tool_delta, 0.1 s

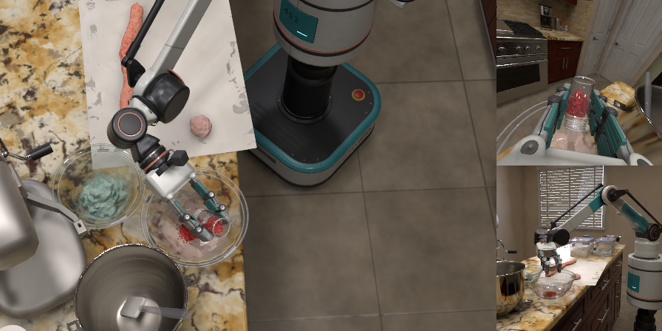R -17 1381 514, 67 36 -64, -69 0 -72, 40. Camera 1537, 4 91 42, 100 -4 0

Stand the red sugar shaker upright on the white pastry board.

R491499506501491500491
